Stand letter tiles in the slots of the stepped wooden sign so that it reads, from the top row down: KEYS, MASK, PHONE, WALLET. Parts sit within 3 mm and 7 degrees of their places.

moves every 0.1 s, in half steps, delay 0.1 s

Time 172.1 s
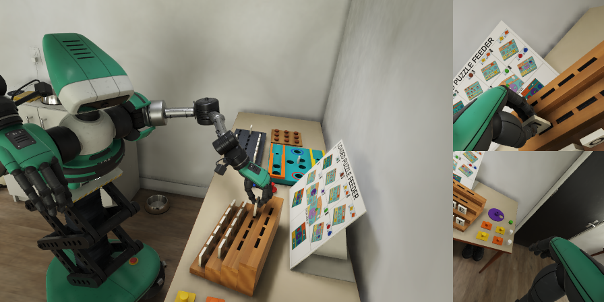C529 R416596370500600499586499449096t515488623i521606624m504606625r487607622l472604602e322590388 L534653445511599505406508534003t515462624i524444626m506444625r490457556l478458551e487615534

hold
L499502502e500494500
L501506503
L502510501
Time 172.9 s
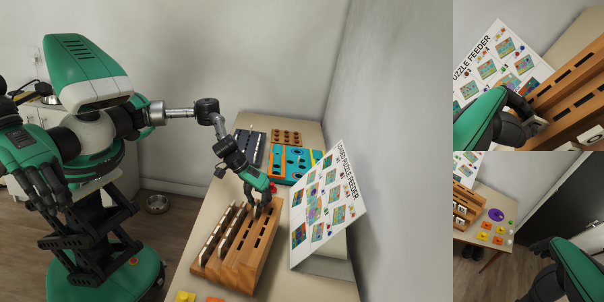C529 R416596370500600499586499449096t515488623i521606624m504606625r487607622l472604602e322590388 L534657445511599505406508534003t515462624i524444626m506444625r490457556l478458551e488616535

L500502500
hold
L500500500
Lt502490497i499506498m500505498
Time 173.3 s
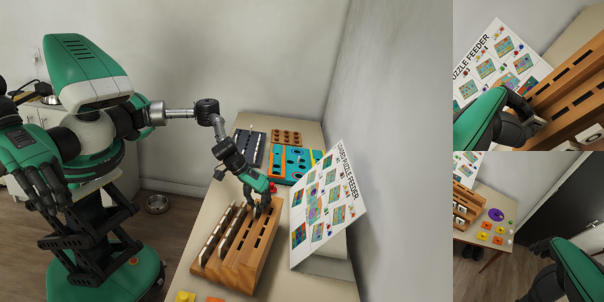C529 R416596370500600499586499449096t515488623i521606624m504606625r487607622l472604602e322590388 L534658445512599506407509534003t515462624i524444626m506444625r490457556l478458551e488616535

Lt501497499i500502499m500502499
L497500501t500501500i500499500m500499500
Lt500501500i500498500
Lt500501500i500498500m500498500
Lt500502500i500498500m500497500
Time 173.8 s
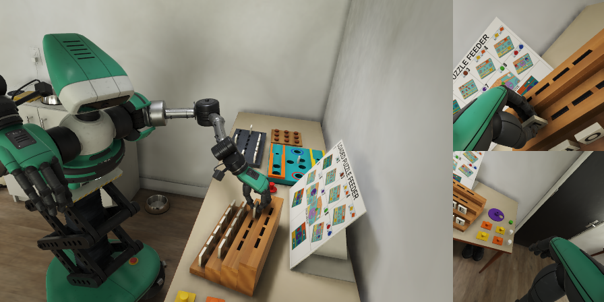C529 R416596370500600499586499449096t515488623i521606624m504606625r487607622l472604602e322590388 L534658445512599506407509534007t515464624i524443626m506442625r490457556l478458551e488616535

L500498500i500498500
Li500497500r500501502l500501501
L500486500r500500504l501502505
L499468502i500499500r500501504l500501503
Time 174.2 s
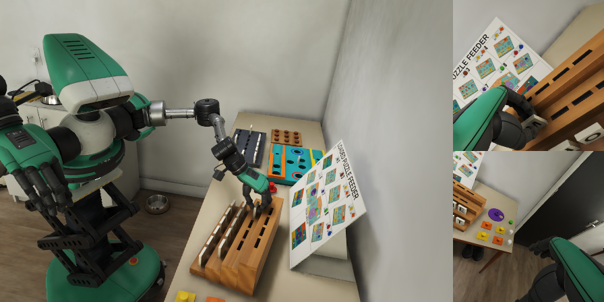C529 R416596370500600499586499449096t515488623i521606624m504606625r487607622l472604602e322590388 L534658445512599506407509534011t514466624i524440625m506440625r490458557l478459552e488615535

L502452513t500505500i500496500m500496500l501502503
L504448530r500503504l501502503
L506460557r500502504e496484551
L512482588r500501505e493492579
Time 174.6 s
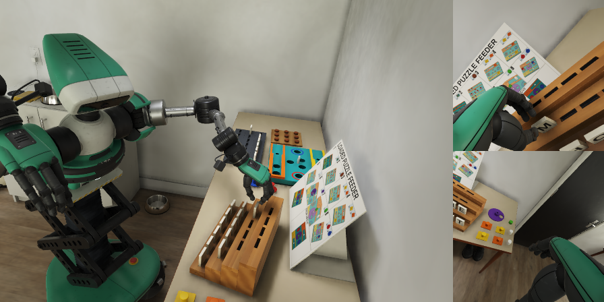C529 R416596370500600499586499449096t515488623i521606624m504606625r487607622l472604602e322590388 L534648449512599506407509535019t514470624i524436625m506436625r490460562l479462557e487612540

L513498605501498503500r500500502l500500501
L513504609r500500502l500500501
L514504608502498501500
L514504608500496500500l500499501
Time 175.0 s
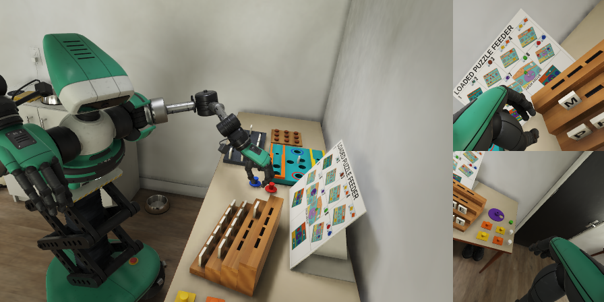C529 R416596371500600499586499449096t515488623i521606624m504606625r487607622l472604602e322590388 L537647471511599506406509534020t514471624i524435625m506436625r490460566l479462558e484615560

L512504606
L511504608502496501500e460510581
L513506609e457508574
L514504608501496503500
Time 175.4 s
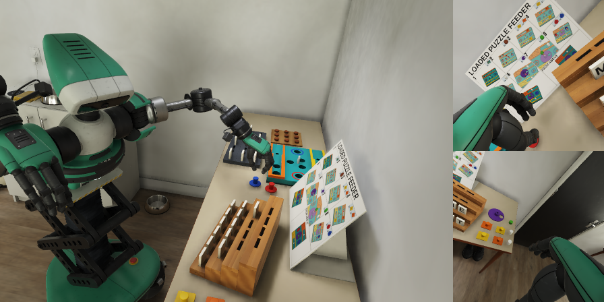C529 R416596370500600499586499449096t515488623i521606624m504606625r487607622l472604602e322590388 L540648494511599507405509531020t514471624i524435625m506436625r490460566l478461559e476617578

L514506608501496503500
L514504608500496500500
L513506609500494500500
L513504609502494501500
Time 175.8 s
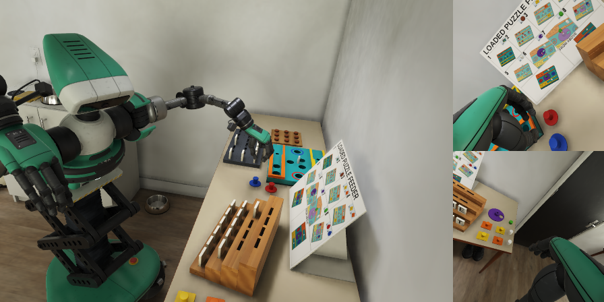C529 R416596370500600499586499449096t515488623i521606624m504606625r487607622l472604602e322590388 L542650517511599507404508528020t514471624i524435625m506436625r490460566l478461559e465621591

L512504606502496501500
L514506608500496500500
L514506608500494500500
L514506608
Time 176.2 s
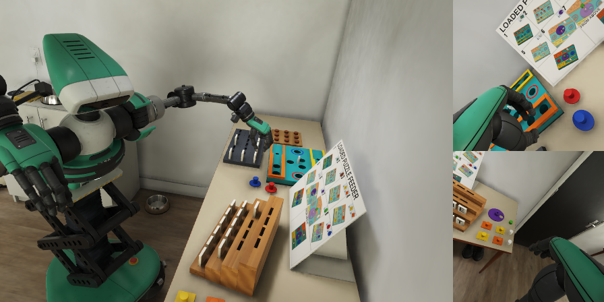C529 R416596370500600499586499449096t515488623i521606624m504606625r487607622l472604602e322590388 L545651540510599507404508525020t514471624i524435625m506436625r490460566l478461559e454624599

L514506608502496501500
L514506608502496501500e467512520
L514506608500496500500e469514517
L514506608500496500500
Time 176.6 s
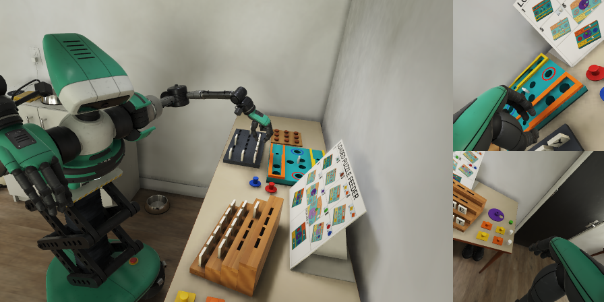C529 R416596370500600499586499449096t515488623i521606624m504606625r487607622l472604602e322590388 L548652563509599508403507522020t514471624i524435625m506436625r490460566l478461559e447626603

L513506609500496500500
L511508608500496500500
L514508608
L514508608502498501500
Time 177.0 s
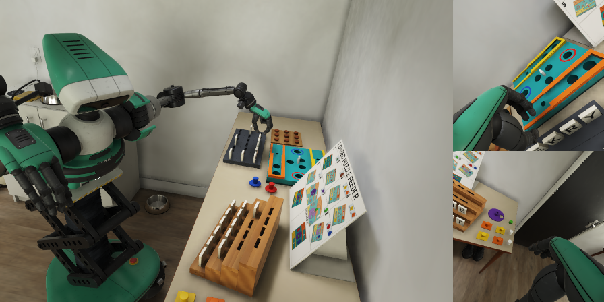C529 R416596371500600499586499449096t515488623i521606624m504606625r487607622l472604602e322590388 L551654586508599508402507520020t514471624i524435625m506436625r490460566l478461559e443626605

L512516599
L510530587501498498500e502508501
L507544560501498498500
L504550530
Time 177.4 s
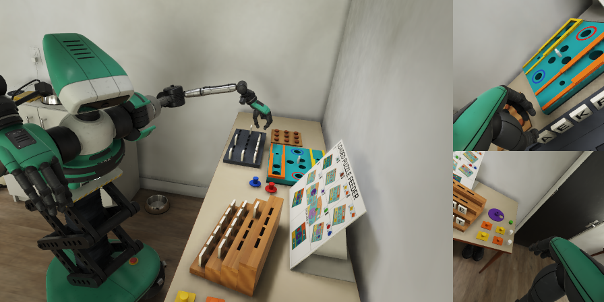C529 R416596370500600499586499449096t515488623i521606624m504606625r487607622l472604602e322590388 L553659606508599508402507519020t514471624i524435625m506436625r490460566l478461559e444627605

L499540509
L499518502
hold
hold
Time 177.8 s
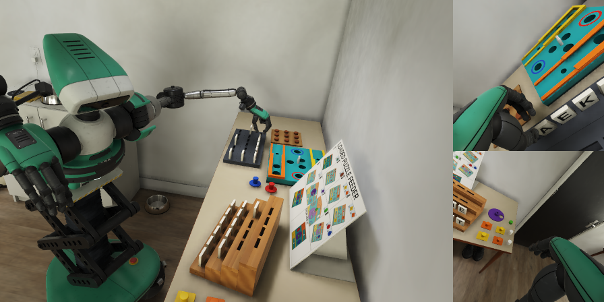C529 R416596370500600499586499449096t515488623i521606624m504606625r487607622l472604602e322590388 L553666608509599508402507519020t514471624i524435625m506436625r490460566l478461559e443628605

hold
L500502500
L499514497
L498526496t501498500i500503500m500503500
L498534496t501495500i500506500m500505500
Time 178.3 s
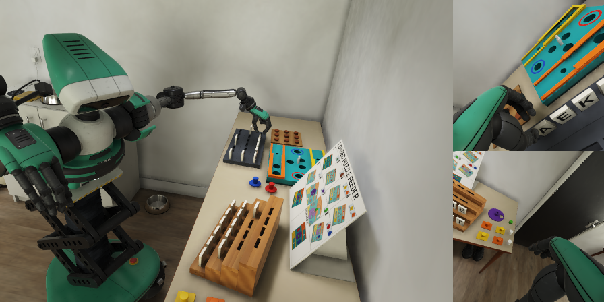C529 R416596370500600499586499449096t515488623i521606624m504606625r487607622l472604602e322590388 L553668608508599508402507519020t514471624i524436626m506436625r490460566l478461559e443628605

L498532499
L500522500t500496500i499506500m500505500
L499512502t500496500i499506500m500505500
L500504500t500496500i500506500m500505500
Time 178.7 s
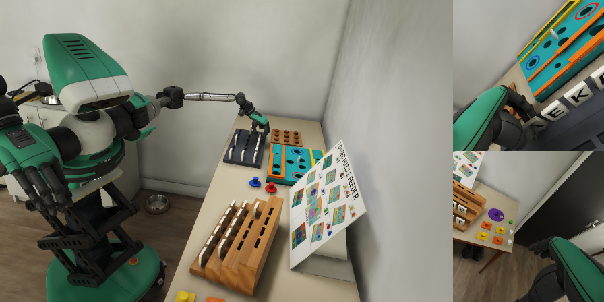C529 R416596371500600499586499449096t515488623i521606624m504606625r487607622l472604602e322590388 L553674608509599508402507519008t515466624i524443626m506442625r490460566l478461559e442628605

Lt499500500i500506499m500505500
Lt500497499i500503499m500501499
Lt501490497i499504498m500502498r500499498l501500499
Lt502484495i498505498m499504498r500500497l501500497
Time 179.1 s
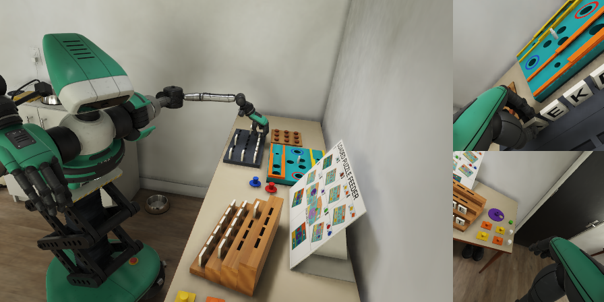C529 R416596370500600499586499449096t515488623i521606624m504606625r487607622l472604602e322590388 L553674608509599508402507519005t515466625i524446626m506445625r490460566l478461559e442628605

Lt502485495i498506497m499506497r500500497
Lt502485495i498508497m499507497r500500497l501500497
Lt502486495r500500497
L500496500r500500497l501499498
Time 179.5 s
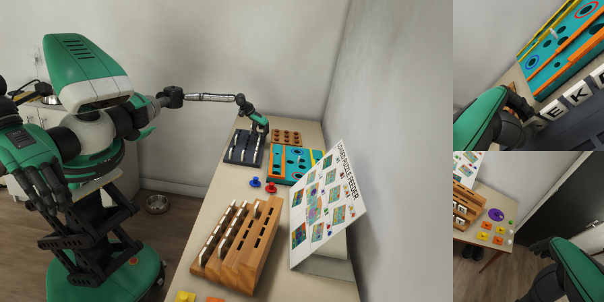C529 R416596370500600499586499449096t515488623i521606624m504606625r487607622l472604602e322590388 L553674608509599508402507519003t515463624i524446626m506445625r490460562l479461556e442628605

L500476500r500500497l500500498
L498450499
L498420492r500499497l500500498
L498406480
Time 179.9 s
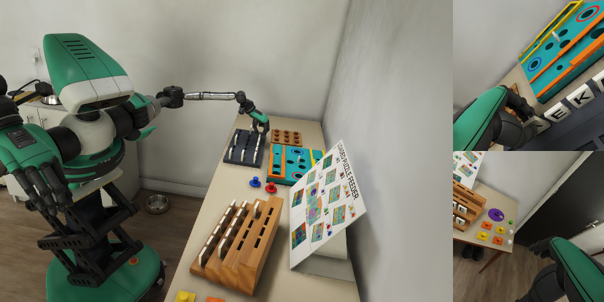C529 R416596371500600499586499449096t515488623i521606624m504606625r487607622l472604602e322590388 L553667608509599508402507519003t515463624i524446626m506445625r490460559l479461553e443627605

L494420450e505500499
L490446422r500499499l500499499e503504499
L487468402500502500500
L484478391
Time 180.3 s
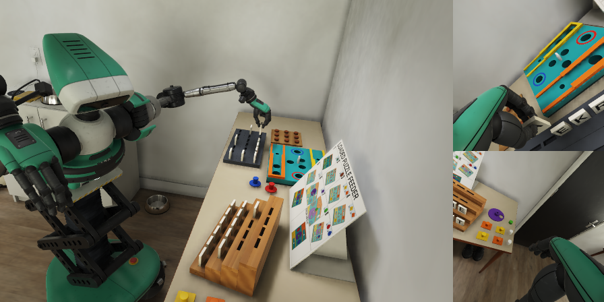C529 R416596370500600499586499449096t515488623i521606624m504606625r487607622l472604602e322590388 L551652595509599508402507519003t515463624i524446626m506445625r490459557l479460552e443627605

L483484386r499499499l500499499
L484484384500502500500
L485484387500504500500
L485484387499504502500
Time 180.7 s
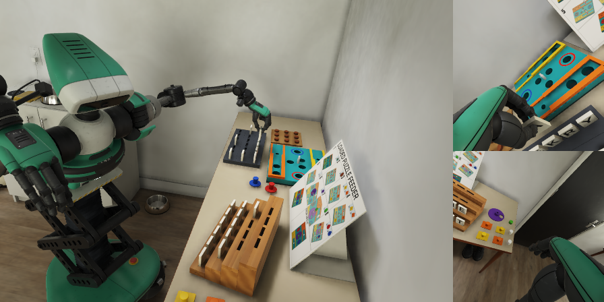C529 R416596370500600499586500449096t515488623i521606624m504606625r487607622l472604602e322590388 L548648571510599509402508520003t515463624i524446626m506445625r490458556l478459551e446625604

L485484387
L483486386499504502500
L483486386
L485486387500504500500
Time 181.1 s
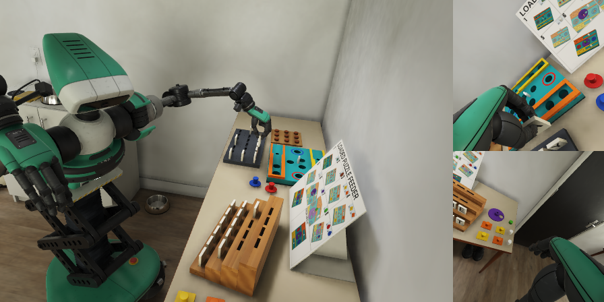C529 R416596370500600499586499449096t515488623i521606624m504606625r487607622l472604602e322590388 L545645547509599508403507522003t515463624i524446626m506445625r490458556l478459551e455623599

L485486387500504500500
L485488387498504499500
L483488386498504499500e555484453
L484488389500504500500e554474446
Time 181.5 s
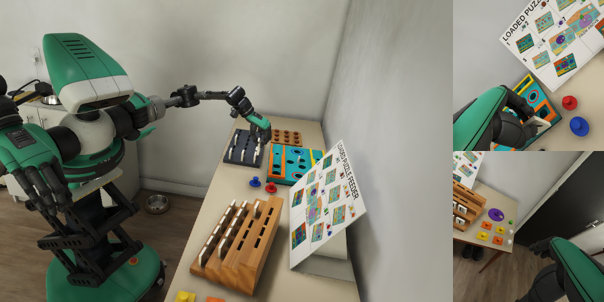C529 R416596370500600499586499449096t515488623i521606624m504606625r487607622l472604602e322590388 L542643523510599508403507525003t515463624i524446626m506445625r490458556l478459551e466620590

L484488389500504500500e552476438
L485488387e552480431
L483490386498504499500e550478422
L485490387
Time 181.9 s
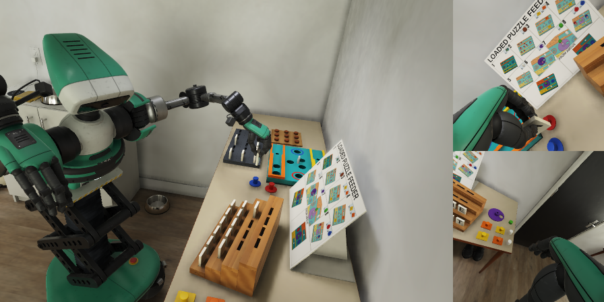C529 R416596370500600499586499449096t515488623i521606624m504606625r487607622l472604602e322590388 L538640499509599507404507527003t515463624i524446626m506445625r490458556l478459551e477615575

L484492389500504500500
L483492386
L483492386498502499500
L485492387499502497500e520478405
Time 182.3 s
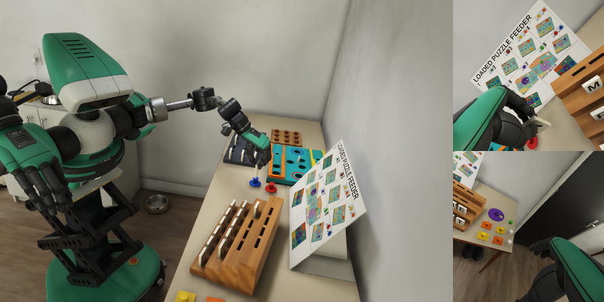C529 R416596370500600499586499449096t515488623i521606624m504606625r487607622l472604602e322590388 L535639474509599507405507529003t515463624i524446626m506445625r490458556l478459551e485612556

L485492387
L485490387498502499500
L484494389498502499500
L484502396
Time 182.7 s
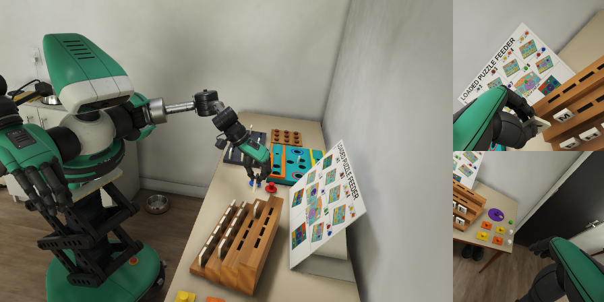C529 R416596370500600499586499449096t515488623i521606624m504606625r487607622l472604602e322590388 L532637450510599507405507530003t515463624i524446626m506445625r490458556l478459551e486608533

L486528416e491502423
L493554440498502499500e495512449
L496566470
L501562491
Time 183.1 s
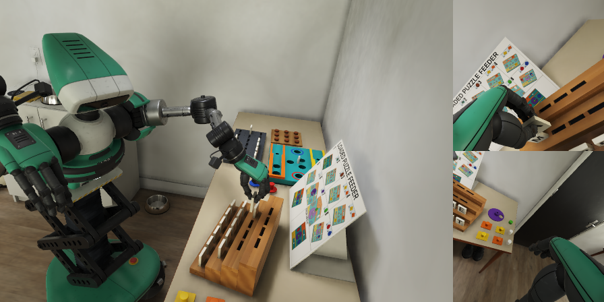C529 R416596370500600499586499449096t515488623i521606624m504606625r487607622l472604602e322590388 L529645433510599507405507531003t515463624i524446626m506445625r490458556l478459551e485611521

L500536500
L499512502
hold
hold
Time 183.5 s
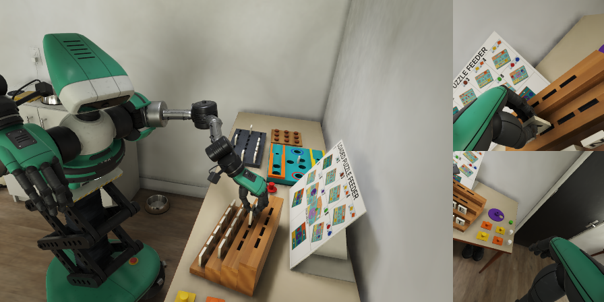C529 R416596370500600499586499449096t515488623i521606624m504606625r487607622l472604602e322590388 L529652433510599506405508531003t515463624i524446626m506445625r490458556l478459551e486613522

L502506501500504500500
L502512501502506501500
L501514503
L500512500500502500500
